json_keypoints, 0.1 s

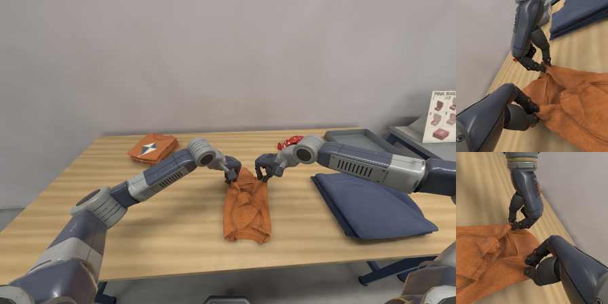R 520 -139 908, -1 0 -100, 72 69 0, 0, tips 16 35 125, 24 50 126, 6 50 126, -10 43 56, -22 42 51. L 522 -17 892, 0 1 -100, -67 74 1, 0, tips 14 -37 126, 25 -49 125, 6 -50 125, -10 -43 56, -22 -42 51. Base. Head 0 40. Camera 119 -1 1386, 76 0 -65, 0 -100 0
{"right": {"points": [521.2, -138.9, 1027.9, 513.3, -145.9, 907.9, 527.7, -132.0, 907.9], "thumb": [16.0, 35.0, 125.1], "index": [24.2, 49.7, 125.6], "middle": [6.3, 49.7, 125.5], "ring": [-10.0, 42.9, 56.0], "little": [-21.9, 42.0, 51.0]}, "left": {"points": [522.6, -17.5, 1012.5, 515.8, -9.2, 892.6, 529.2, -24.0, 892.4], "thumb": [14.4, -37.4, 125.7], "index": [24.6, -49.1, 125.4], "middle": [6.0, -50.1, 125.1], "ring": [-10.2, -43.0, 55.9], "little": [-21.9, -41.8, 50.6]}, "base": [0.0, 0.0, 0.000], "head": [-0.001, 0.701]}

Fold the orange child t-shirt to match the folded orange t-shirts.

{"right": {"points": [521.5, -138.4, 1028.5, 513.4, -145.5, 908.6, 528.0, -131.4, 908.5], "thumb": [20.8, 78.5, 101.2], "index": [16.5, 27.7, 113.8], "middle": [3.6, 29.9, 112.1], "ring": [-10.1, 43.2, 55.8], "little": [-21.5, 42.0, 50.9]}, "left": {"points": [521.9, -18.2, 1015.3, 514.8, -9.8, 895.4, 528.2, -24.7, 895.2], "thumb": [21.6, -82.6, 100.0], "index": [16.5, -28.3, 114.6], "middle": [4.3, -31.8, 113.4], "ring": [-10.2, -42.8, 55.5], "little": [-21.5, -41.8, 50.5]}, "base": [-0.3, -0.1, 0.000]}
